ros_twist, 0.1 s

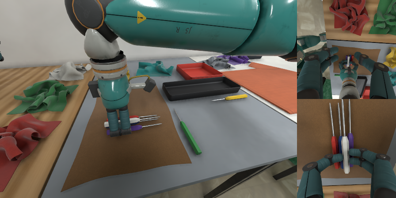R 387 10 17, 0 0 -100, -100 1 0, 12, tips 0 -16 129, 12 13 130, -12 13 130. L 370 171 210, -1 0 -100, 100 0 -1, 39, tips 0 29 145, 12 -28 146, -12 -28 146. Base. Head -12 38. Camera 193 -18 248, 77 -17 -61, -21 -98 0

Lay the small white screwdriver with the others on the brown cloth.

right_twist: {linear: {x: -0.003, y: -0.008, z: -0.005}, angular: {x: 0.01, y: 0.03, z: -0.01}}
right_gripper: {position: 0.000}
right_thumb: {thumb_x: 0.000, thumb_y: 0.000, thumb_z: 0.000}
right_index: {index_x: 0.000, index_y: 0.000, index_z: 0.000}
right_middle: {middle_x: 0.000, middle_y: 0.000, middle_z: 0.000}
left_twist: {linear: {x: 0.000, y: 0.000, z: 0.000}, angular: {x: 0.00, y: 0.00, z: 0.00}}
left_gripper: {position: 0.040}
left_thumb: {thumb_x: 0.000, thumb_y: 0.000, thumb_z: 0.000}
left_index: {index_x: 0.000, index_y: 0.000, index_z: 0.000}
left_middle: {middle_x: 0.000, middle_y: 0.000, middle_z: 0.000}
cmd_vel: {linear: {x: 0.000, y: 0.000}, angular: {z: 0.00}}
head: {pan: 0.00, tilt: 0.00}
